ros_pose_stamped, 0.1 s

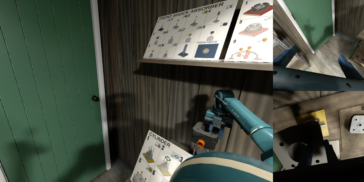R 125 -742 294, 1 1 -100, -100 7 -1, 30. L 419 263 499, 68 -51 -53, -73 -55 -41, 110. Base. Head -50 17. Camera 90 -74 693, 62 -73 -29, -76 -64 0
right_pose: {position: {x: 0.1250, y: -0.7420, z: 0.2945}, orientation: {x: -0.680, y: 0.733, z: -0.001, w: 0.005}}
right_gripper: {position: 0.0300}
left_pose: {position: {x: 0.4187, y: 0.2627, z: 0.4990}, orientation: {x: 0.734, y: -0.475, z: 0.485, w: 0.031}}
left_gripper: {position: 0.1100}
base: {forward: 0.0000, left: 0.0000, turn_left: 0.000}
head: {pan: -0.871, tilt: 0.295}

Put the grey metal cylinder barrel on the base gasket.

right_pose: {position: {x: 0.1257, y: -0.7406, z: 0.3015}, orientation: {x: -0.680, y: 0.733, z: -0.014, w: 0.013}}
right_gripper: {position: 0.0097}
left_pose: {position: {x: 0.4180, y: 0.2652, z: 0.4987}, orientation: {x: 0.734, y: -0.474, z: 0.486, w: 0.032}}
